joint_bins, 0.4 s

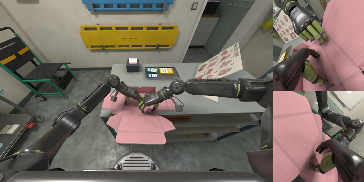R joints 91 47 -111 113 116 -34 -48, 372 -63 904, 0 14 -99, -6 99 14, 46, tips 14 12 125, 23 73 126, 7 73 125, -10 40 66, -21 39 59. L joints 44 21 -45 93 71 -82 -42, 445 20 866, 0 -2 -100, 2 100 -2, 85, tips 16 6 124, 24 -93 126, 7 -95 125, -10 -41 63, -22 -39 57. Torso joints 422. Base. Head 0 49. Camera 97 0 1389, 66 0 -75, 0 -100 0

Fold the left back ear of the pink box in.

133 131 137 124 138 114 124 94 128 133 127 128 128 128 128 128 128 128 128 128 128 128 128 130 129 129 130 130 125 131 186 128 128 128 128 128 128 128 128 128 128 128 128 128 128 128 128 128 128 128 128 128
